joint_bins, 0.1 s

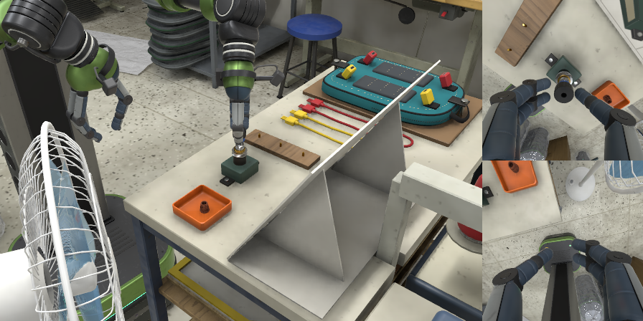R joints -6 9 101 40 -99 110, 514 -108 163, 0 0 -100, -7 -100 0, 27, tips 0 -23 145, 12 21 146, -12 21 147. L joints -6 20 76 27 -67 136, 634 117 109, -2 0 -100, 69 -72 -2, 34, tips 0 26 145, 12 -25 146, -12 -25 147. Torso joints 790. Base. Camera 1241 -461 647, -58 56 -59, 70 72 -1

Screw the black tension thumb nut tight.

128 128 128 128 128 128 54 128 128 128 128 128 128 128 128 128 126 127 130 118 130 143 28 128 123 128 128 133 128 128 133 128 128 128 128 128
